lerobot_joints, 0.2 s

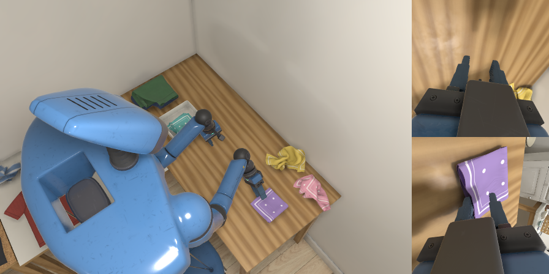R joints -30 20 69 -38 -108 24, 491 -129 836, 0 -67 -74, 1 -74 67, 34. L joints 2 3 113 5 -104 86, 482 210 902, 20 -8 -98, 98 -6 20, 40. Torso joints 713. Base. Camera -26 -515 2378, 28 44 -85, 80 -60 -5
{"right_j1.pos": -29.9, "right_j2.pos": 19.5, "right_j3.pos": 69.0, "right_j4.pos": -37.7, "right_j5.pos": -108.0, "right_j6.pos": 23.8, "right_grip.pos": 36, "left_j1.pos": 1.9, "left_j2.pos": 3.0, "left_j3.pos": 112.7, "left_j4.pos": 4.8, "left_j5.pos": -104.4, "left_j6.pos": 86.0, "left_grip.pos": 42, "t1.pos": 712.9, "forward.pos": 0.0, "left.pos": 0.0, "turn_left.pos": 0.0}

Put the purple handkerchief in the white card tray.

{"right_j1.pos": -31.9, "right_j2.pos": 21.1, "right_j3.pos": 67.3, "right_j4.pos": -37.1, "right_j5.pos": -109.2, "right_j6.pos": 25.5, "right_grip.pos": 36, "left_j1.pos": 1.9, "left_j2.pos": 3.0, "left_j3.pos": 112.6, "left_j4.pos": 4.9, "left_j5.pos": -104.4, "left_j6.pos": 85.9, "left_grip.pos": 42, "t1.pos": 712.9, "forward.pos": 0.0, "left.pos": -0.1, "turn_left.pos": 0.0}
